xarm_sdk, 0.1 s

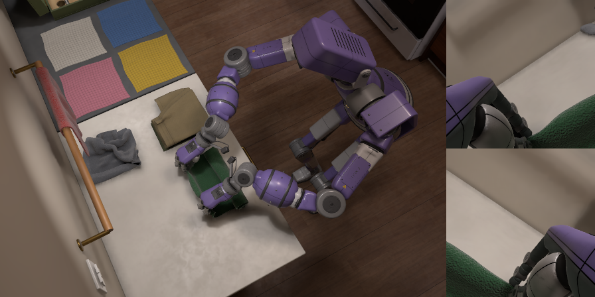R 691 -80 874, 23 4 -97, 97 2 23, 0, tips 16 38 125, 22 54 127, 1 52 126, -13 47 122. L 687 85 874, 22 -3 -97, -97 -2 -22, 1, tips 15 -38 124, 21 -53 126, 9 -53 126, -13 -48 122. Base. Camera 865 578 2415, -20 -39 -90, -89 46 0
right.set_servo_cartesian([691.0, -79.6, 873.5, 166.9, -2.1, 91.6])
right.set_gripper_position(3)
right.move_thumb(15.7, 37.5, 124.7)
right.move_index(21.5, 53.7, 126.6)
right.move_middle(1.0, 51.9, 126.2)
right.move_ring(-12.9, 46.6, 121.8)
left.set_servo_cartesian([686.6, 84.7, 873.9, -167.1, -1.9, -89.2])
left.set_gripper_position(6)
left.move_thumb(15.3, -37.5, 124.4)
left.move_index(21.4, -53.2, 126.2)
left.move_middle(9.1, -53.3, 126.5)
left.move_ring(-12.6, -48.5, 122.0)
base.move(0.0, 0.0, 0.0)

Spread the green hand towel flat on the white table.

right.set_servo_cartesian([674.3, -79.8, 890.6, 165.8, -2.1, 91.6])
right.set_gripper_position(0)
right.move_thumb(21.2, 79.9, 100.5)
right.move_index(18.4, 26.6, 112.5)
right.move_middle(5.0, 38.3, 118.6)
right.move_ring(-12.9, 46.5, 121.8)
left.set_servo_cartesian([669.9, 84.6, 891.0, -165.9, -1.9, -89.2])
left.set_gripper_position(0)
left.move_thumb(20.6, -79.0, 101.0)
left.move_index(18.7, -27.7, 113.0)
left.move_middle(4.8, -38.6, 118.2)
left.move_ring(-12.4, -47.9, 121.4)
base.move(-0.1, 0.0, 0.0)
